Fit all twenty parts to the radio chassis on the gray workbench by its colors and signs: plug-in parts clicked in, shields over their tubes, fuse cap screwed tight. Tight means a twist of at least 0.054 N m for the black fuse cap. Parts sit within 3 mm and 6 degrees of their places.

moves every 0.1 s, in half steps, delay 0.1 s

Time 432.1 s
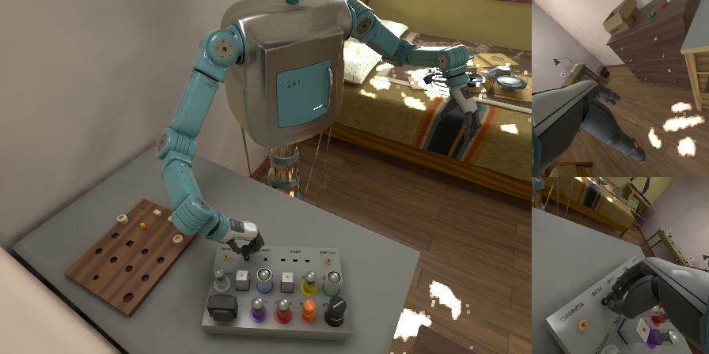C544 R481679364500600500598500520017t515531624i524563625m506563625e433635421 L655653461500600500454500589096t515512623i521394624m504394625e629625551

hold
R500500500
hold
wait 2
R502508501
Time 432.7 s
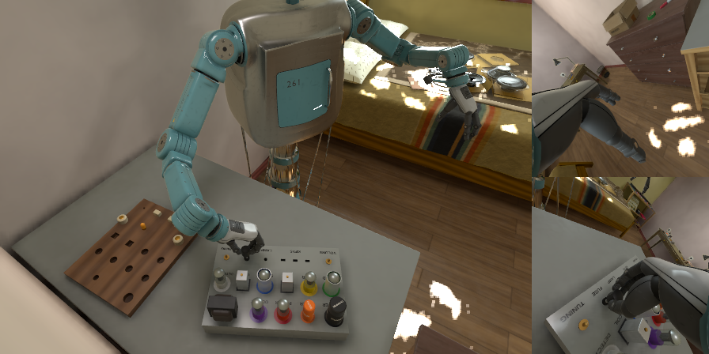C544 R481679364500600501598500520017t515531624i524563625m506563625e434635421 L655654461500600500454500589096t515512623i521394624m504394625e629625551

R503516500
R502522501
R500520500
R500518500t502511498
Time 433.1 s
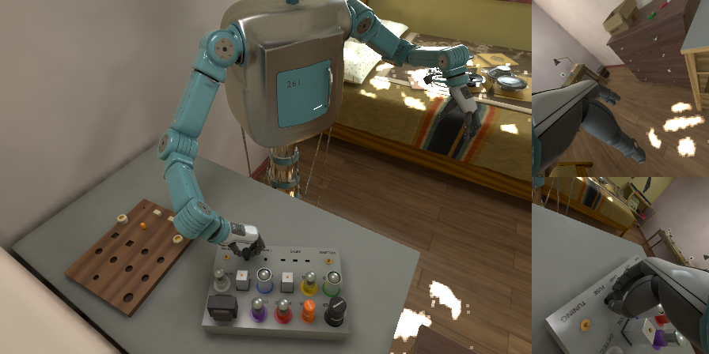C544 R482683365500600501598500520017t515531624i524563625m506563625e434636422 L655654461500600500454500589096t515512623i521394624m504394625e629625551

R500514500
R500510500
R500508500t501510497i499495499
Rt500508498i499496499m500497499
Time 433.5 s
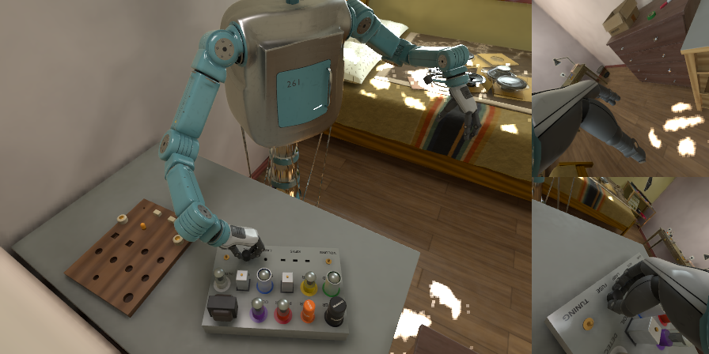C544 R482685364500600500598500519017t516530625i524562625m506563625e435637422 L655653461500600500454500589096t515512623i521394624m504394625e629625551

Rt500506498i499497499m500498499
Rt500505499
R500506500m500498500
Rt500509497i499496499m500497499
R500506500500512500500t501512497i499495499m500496499
R500506500500534500500
R502506501500560500500t501513497i499494499m500495499
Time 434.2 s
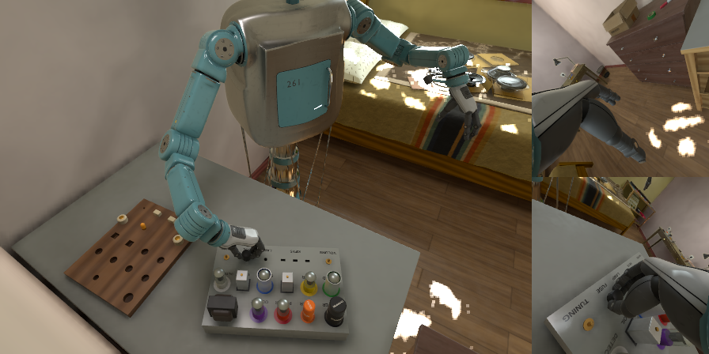C544 R482685364500600500599500517017t516530624i524562625m506562625e435637423 L655654462500600500454500589096t515512623i521394624m504394625e629625551

R502506501500586500500e480536573
R502506501500600500500t500512497i499495499m500496499
R500506500500606500500t500510497i500496499m500497499e510546583
R500506500500608500500t500507498i500498499m500499499
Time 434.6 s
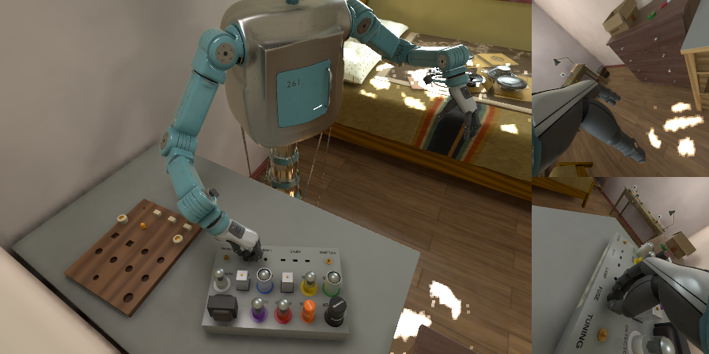C544 R482685365499600500593501462017t515530624i524562625m506562625e431643435 L655654462500600500454500589096t515512623i521394624m504394625e629626551

R500504500498608499500t500505499m500499500
R500504500498608499500i499499500m500499500e587552561
R500504500500608500500t501508498i499497499m500498499
R502504501500610500500t501510498m500497499e599532525
